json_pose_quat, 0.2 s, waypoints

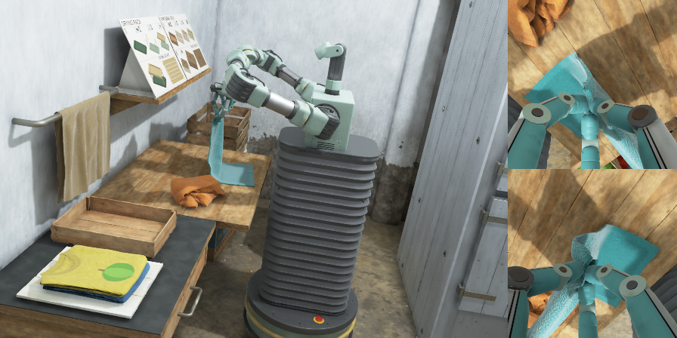R 476 -100 1098, 24 0 -97, -97 -9 -24, 7, tips 0 -19 143, 2 -2 146, -12 0 145. L 476 96 1097, 24 0 -97, 97 -5 24, 4, tips 0 5 146, 10 -7 146, -10 -8 142. Base. Camera 112 1998 1593, 9 -93 -35, -98 -14 11
{"right": {"position": [0.476, -0.100, 1.098], "rotation": [0.081, -0.731, 0.671, -0.090], "gripper": 0.007, "thumb": [0.000, -0.019, 0.143], "index": [0.002, -0.002, 0.146], "middle": [-0.012, 0.000, 0.145]}, "left": {"position": [0.476, 0.096, 1.097], "rotation": [0.083, 0.719, 0.685, 0.085], "gripper": 0.004, "thumb": [0.000, 0.005, 0.146], "index": [0.010, -0.007, 0.146], "middle": [-0.010, -0.008, 0.142]}, "base": [0.000, 0.000, 0.000]}

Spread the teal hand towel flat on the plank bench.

{"right": {"position": [0.499, -0.100, 1.075], "rotation": [0.091, -0.730, 0.670, -0.101], "gripper": 0.023, "thumb": [0.000, -0.001, 0.134], "index": [-0.028, -0.016, 0.117], "middle": [0.020, -0.012, 0.121]}, "left": {"position": [0.498, 0.096, 1.074], "rotation": [0.094, 0.718, 0.683, 0.096], "gripper": 0.021, "thumb": [0.000, -0.020, 0.129], "index": [-0.021, 0.012, 0.121], "middle": [0.010, 0.006, 0.126]}}
